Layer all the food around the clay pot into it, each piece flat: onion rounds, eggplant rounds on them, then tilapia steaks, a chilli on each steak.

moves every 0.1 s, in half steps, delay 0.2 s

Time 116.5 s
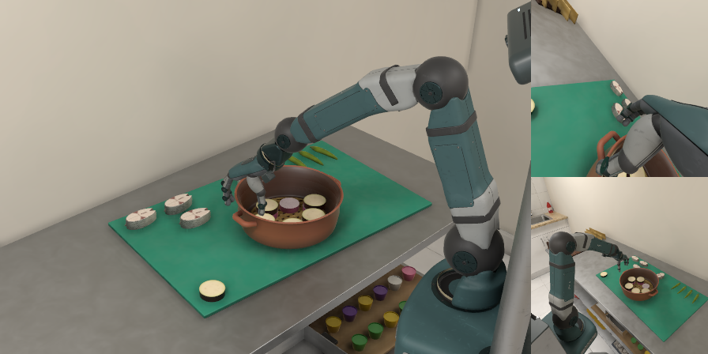C532 R482742599500600500414500551073t515503624i521590626m504591625e573642550

R455536395498476500500
R457544397498476500500
R459548399500478500500
R463554407498480502500
R469558421500484502500
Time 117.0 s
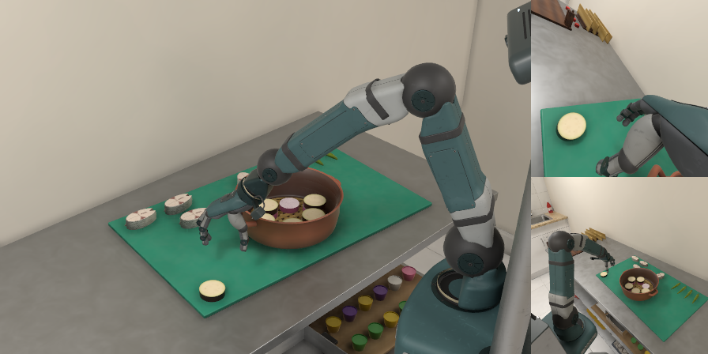C532 R471750574501600500405501531073t515503624i521590626m504591625e567644546

R480552449500490500500
R489540472500494500500
R496524490
R500514496
hold
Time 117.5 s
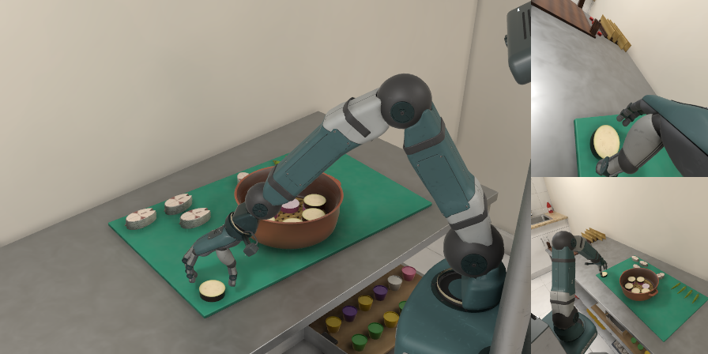C532 R466763560500600500402500521073t515503624i521590626m504591625e557648544

hold
hold
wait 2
R500508500t500506500i500497499m500495500
R500518502
R500524502t500506500i500496500m500495500
